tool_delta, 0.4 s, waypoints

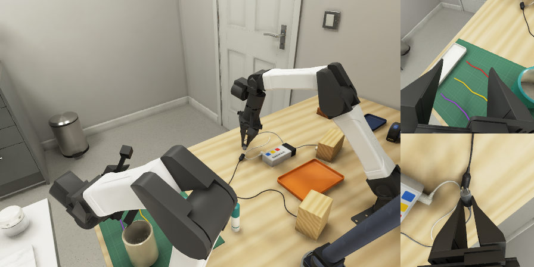R 123 581 815, -22 97 6, -97 -22 5, 15. L -203 467 543, 19 46 87, 81 43 -40, 75. Camera 644, -4 54 84, 100 8 0

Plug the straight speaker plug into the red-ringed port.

R562478494494512448490
